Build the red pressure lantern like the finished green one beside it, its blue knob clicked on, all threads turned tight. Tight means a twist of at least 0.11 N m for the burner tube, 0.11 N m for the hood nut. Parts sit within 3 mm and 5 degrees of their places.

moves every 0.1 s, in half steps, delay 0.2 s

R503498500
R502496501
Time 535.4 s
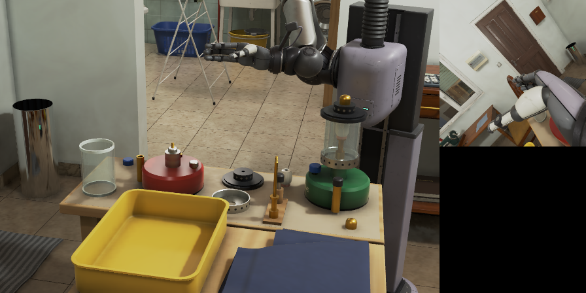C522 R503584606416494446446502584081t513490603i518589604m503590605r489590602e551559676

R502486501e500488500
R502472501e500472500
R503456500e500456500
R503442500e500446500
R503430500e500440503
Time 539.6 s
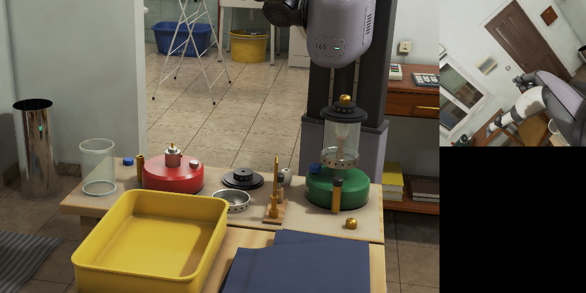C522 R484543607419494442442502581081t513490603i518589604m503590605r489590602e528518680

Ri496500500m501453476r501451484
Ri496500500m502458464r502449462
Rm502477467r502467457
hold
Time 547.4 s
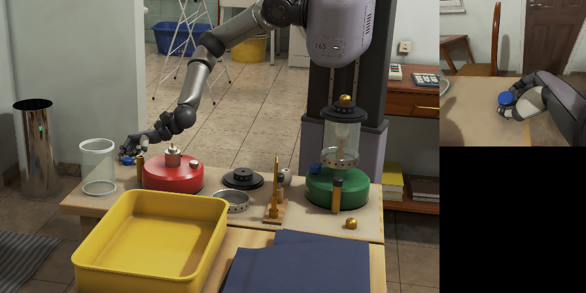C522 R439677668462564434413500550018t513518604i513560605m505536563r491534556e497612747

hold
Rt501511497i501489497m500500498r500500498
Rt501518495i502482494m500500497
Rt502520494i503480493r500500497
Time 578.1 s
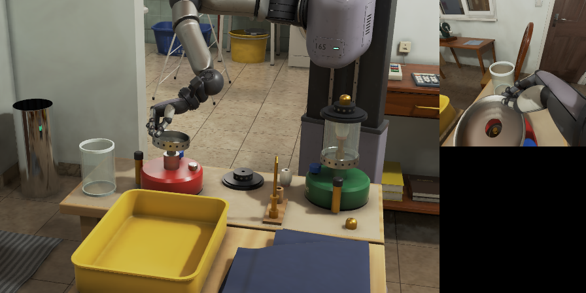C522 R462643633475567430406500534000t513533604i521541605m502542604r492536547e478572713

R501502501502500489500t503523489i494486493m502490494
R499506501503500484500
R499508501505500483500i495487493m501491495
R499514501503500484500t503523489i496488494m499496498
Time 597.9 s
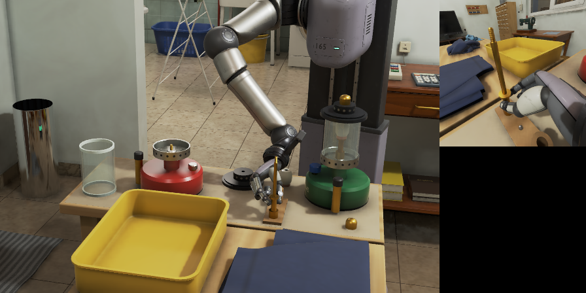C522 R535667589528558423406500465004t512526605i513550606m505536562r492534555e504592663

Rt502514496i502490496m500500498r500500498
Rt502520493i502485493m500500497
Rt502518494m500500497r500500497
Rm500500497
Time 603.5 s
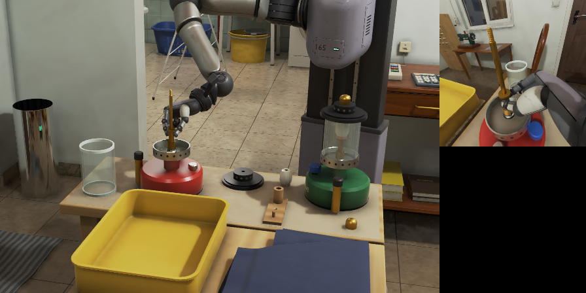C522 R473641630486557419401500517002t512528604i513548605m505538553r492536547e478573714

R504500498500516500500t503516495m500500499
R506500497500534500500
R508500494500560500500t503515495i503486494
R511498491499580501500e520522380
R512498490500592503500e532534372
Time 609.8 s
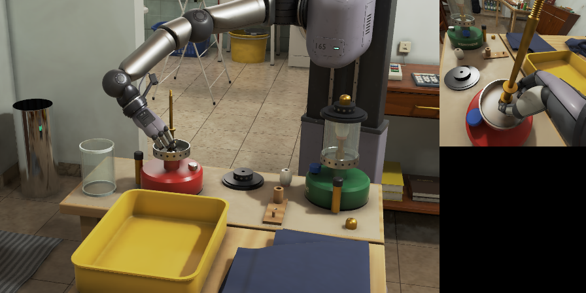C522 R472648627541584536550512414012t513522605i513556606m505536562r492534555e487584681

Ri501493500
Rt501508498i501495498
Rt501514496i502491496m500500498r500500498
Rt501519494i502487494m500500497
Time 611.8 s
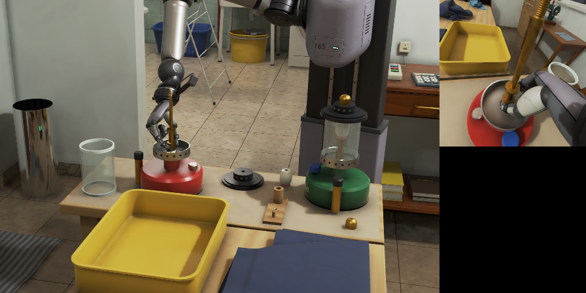C522 R473648628537583459415513449008t509524604i513552605m506538553r492535547e483551703

R505498507503610506500e576464372
R506498505503610503500t507515495
R506498503503610503500
R508498500501612501500
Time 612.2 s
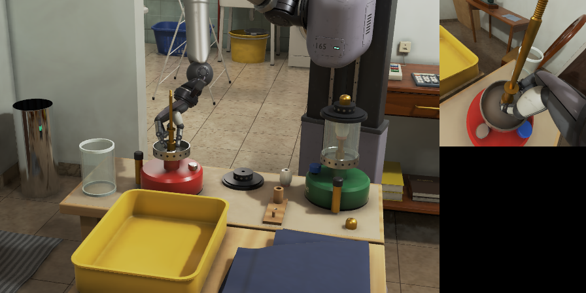C522 R472648629507584446401512507009t510523605i513551605m506537552r492536546e494543683

R511498497501612501500t506518495i501490496
R514500497501610501500e540532439
R515500495500610500500
R515500495500610497500
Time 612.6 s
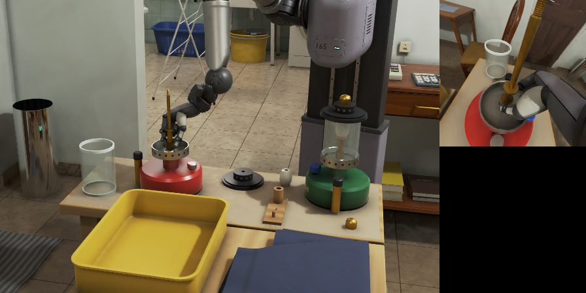C522 R472648629473584452423511563010t511521605i513550605m506537552r492536546e504545669

R515500495500610497500
R518500495500602497500
R518500495500586497500
R517500496500562497500
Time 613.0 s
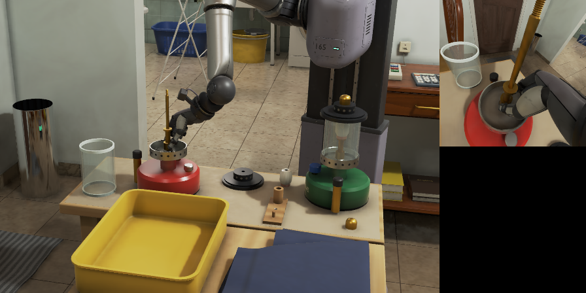C522 R471648629452583472466511593010t512521605i513550605m506537552r492536546e505551665

hold
Ri501492497
hold
hold
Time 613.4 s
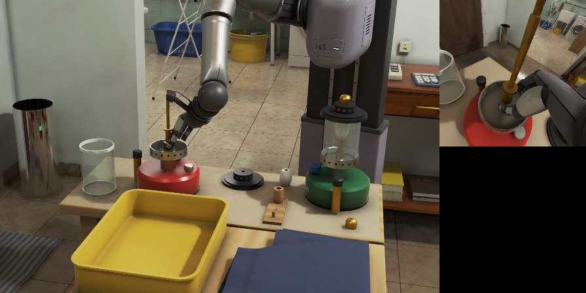C522 R472648629446584490498511599010t513521605i513549604m506537552r492536546e506559662

hold
R503496503500500500500
hold
hold
hold
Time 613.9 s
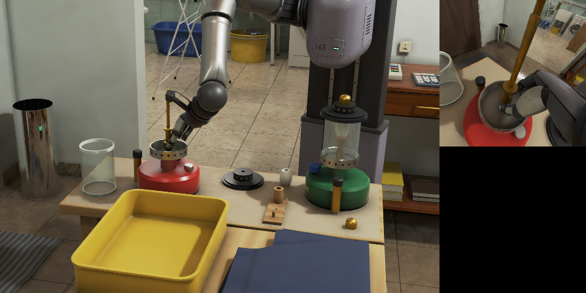C522 R472648629446584491499511599010t513521605i513550604m506537552r492536546e506559661

hold
Rt504518495
R508500500499496499500t502509498i501496499
R511502499497494497500t500499500i500501500
R511502499497492497500t500499500i500502500
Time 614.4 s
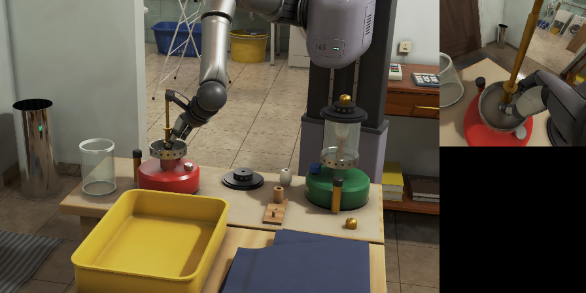C522 R472648629446584491499510599010t513521605i513550604m506537552r492536546e506559662

R510502501497488497500t501499499i500504500
R508502500500478497500t501500499i500505500
R508502500500462497500t500500499i499507500m500499502r500499503
R504500501499432499500t499502500i499507501m500500505r500498505
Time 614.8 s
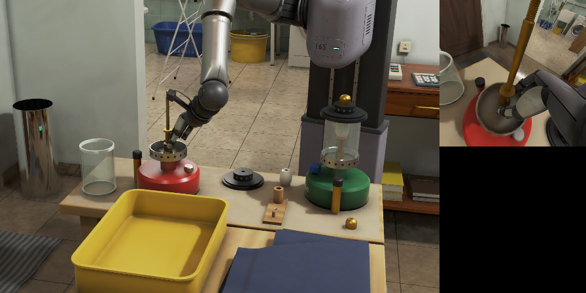C522 R472648629446584488496511599017t513515605i513551604m506537552r492536546e506558662

R499500504499402499500t499503500m500500505r500498507
R496498504500382500500t500503500m500500505
R496498504501372499500t500502500i500501500m500500505r500500504
R499500504501370499500i500501500
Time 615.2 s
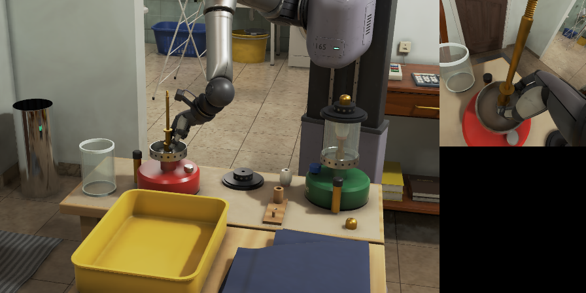C522 R472648629453584472465511593020t513516605i513559605m506537556r492534551e505552664

R499500504503368497500
R500502503503368497500m499500501e435482589
R499502501503368497500m499500501
R499500499501368499500
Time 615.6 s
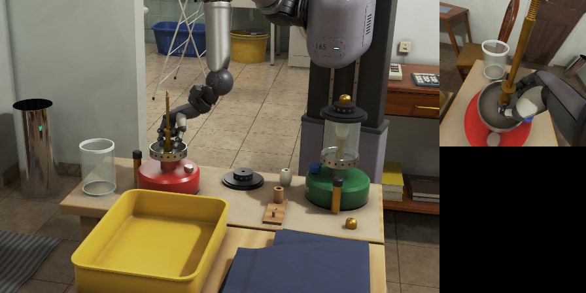C522 R471648628487584447409511540019t513518605i513560605m506537561r492534555e501542675

R498500496499368499500m500500501
R498500493499366501500
R498500493499366501500
R493500496499368504500e438640633
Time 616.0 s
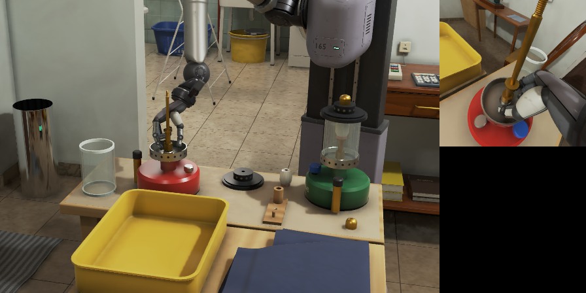C522 R473649627528583452406514469019t513518605i513562605m505537562r492534555e486547697

R483498501500374506500i500498500e461634581
R483494498497374506500e481614509
R488494495497372503500
R497494494497370497500
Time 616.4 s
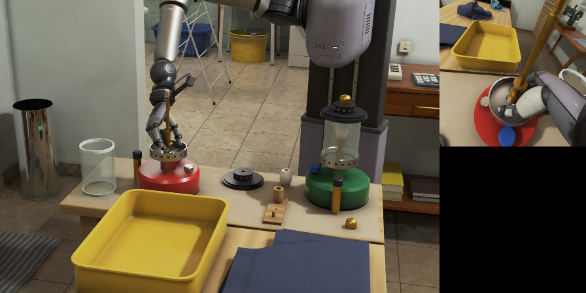C522 R473649627551584483451513414019t513518605i513561605m505536562r492534555e478567711

R504494493497370497500
R510494492498386496500
R512494492498408496500
R511494497500440497500
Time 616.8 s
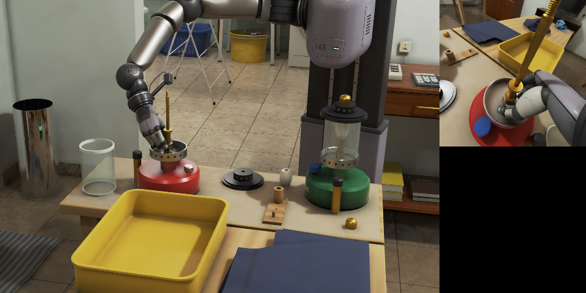C522 R471649627549585520518513403019t513518605i513561605m505537562r492534555e481578693

R508496500499468499500
hold
hold
hold
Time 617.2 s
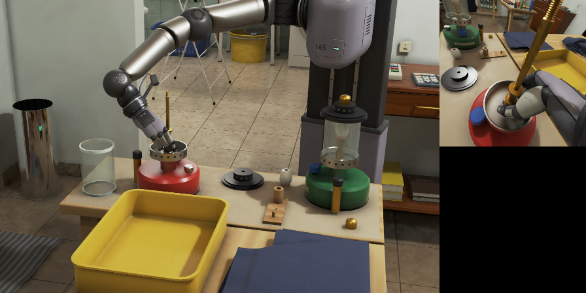C522 R472649627541584535549512414019t513518605i513561605m505537562r492534555e487584682

hold
R499496499500506500500
R494496497500510500500
R491496498500518500500
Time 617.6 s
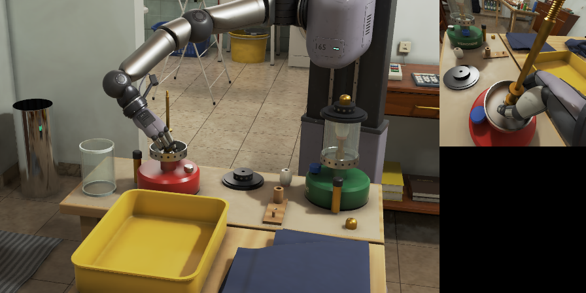C522 R472649627541584535550511414019t513518605i513561605m505537562r492534555e487584682

R490498496501524501500
R493498499501524501500
R497498500500520500500
R500496500500514500500
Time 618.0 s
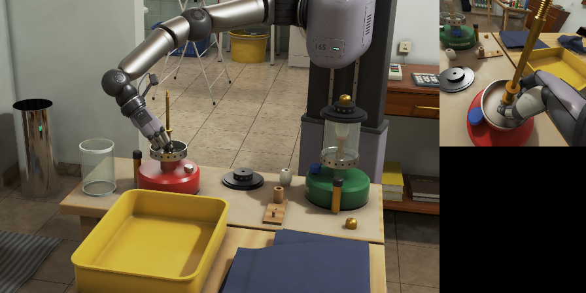C522 R471649626544584531541512410019t513518605i513561605m505537562r492534555e486583683

hold
hold
hold
hold
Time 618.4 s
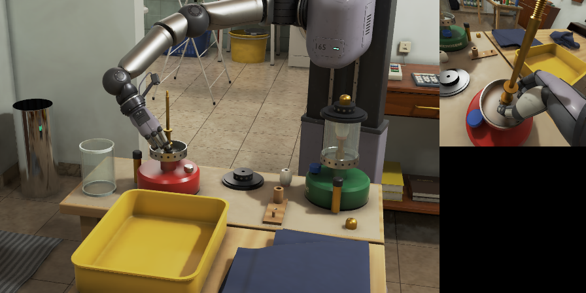C522 R470648626547584528534512407019t513518605i513561605m505537562r492534555e484582686

Rt500506500i500494500
hold
Ri500494500
Rt500500499i501494500
Ri501494500
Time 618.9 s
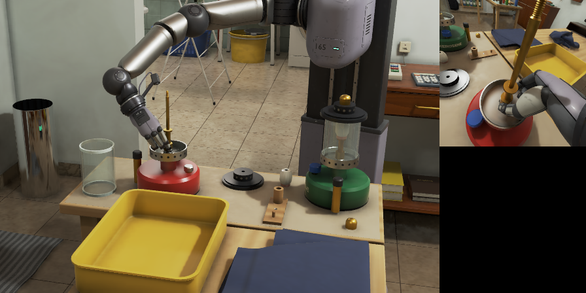C522 R470648626547584528534512407012t513521605i513556606m505537562r492534555e484581687

Rt500503499i500496499
Rt500509499i500494498m500500499r500500499
Rt501514497i501490496m500500497r500500497
R503498503500506500500
R501498501500516500500t502510498i502491497m500500497
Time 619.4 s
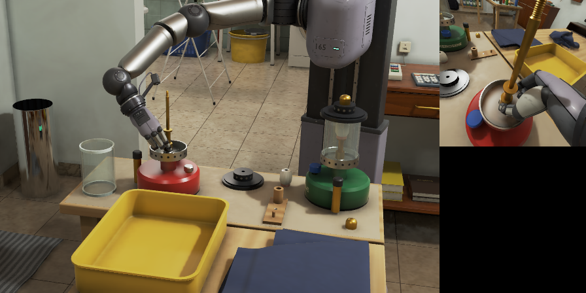C522 R470648626547584528534512407010t512522604i513553606m505537562r492534555e484581686

R500498503499532501500t502506499i501494499m500500497r500500498
R500498506499550501500t502505499i501496499r500500498
R502498507500564500500i500496499m500500497
R502500507500570500500r500501499
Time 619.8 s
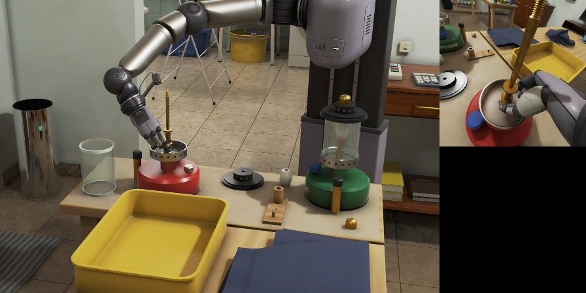C522 R470648626549584523524512404010t512522604i513553606m505537558r492534552e481578693

R502500507500574500500
R502498507499574499500
R502498507499574501500
R503498506499574501500
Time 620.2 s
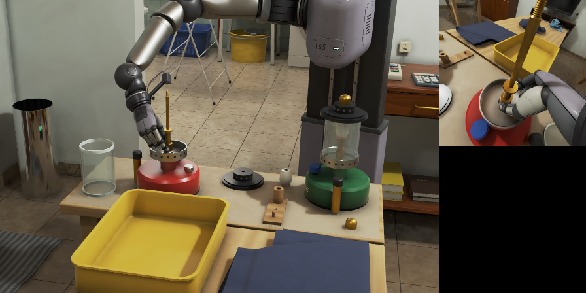C522 R470649626554584503486513402010t512523604i513553605m505537556r492535550e478572706

R506498505499574501500
R506498505499574499500t502506499i501495499
R506498505499574499500r500500499
R503498506500574500500t502507499i501494498
